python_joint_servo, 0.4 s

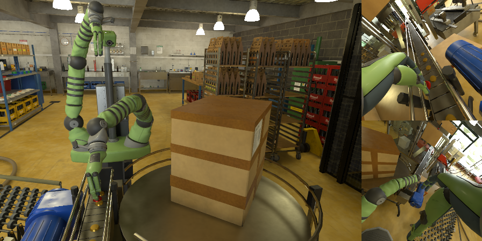R joints -104 27 -74 50 -10 100 26, 361 -7 587, 0 0 -100, 100 0 0, 118, tips 15 -28 141, 23 110 144, 6 110 144. L joints -20 61 6 47 -54 48 41, 866 -1 95, 9 6 -99, -100 1 -9, 9, tips 16 -22 147, 15 -58 143, 7 -36 68. Torso joints 461. Camera 1617 121 580, -93 23 -27, 23 97 2
right.servo_j([-1.816, 0.465, -1.292, 0.881, -0.177, 1.739, 0.461])
right.gripper.move(0.118)
right.move_thumb(0.015, -0.028, 0.141)
right.move_index(0.023, 0.110, 0.144)
right.move_middle(0.006, 0.110, 0.144)
left.servo_j([-0.349, 1.067, 0.104, 0.826, -0.934, 0.830, 0.722])
left.gripper.move(0.009)
left.move_thumb(0.016, -0.022, 0.147)
left.move_index(0.015, -0.058, 0.143)
left.move_middle(0.007, -0.036, 0.068)
torso.move(0.461)

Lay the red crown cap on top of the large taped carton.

left.servo_j([-0.384, 0.924, 0.134, 0.822, -0.876, 0.972, 0.630])
left.gripper.move(0.000)
left.move_thumb(0.015, -0.032, 0.147)
left.move_index(0.017, -0.047, 0.139)
left.move_middle(0.007, -0.036, 0.066)
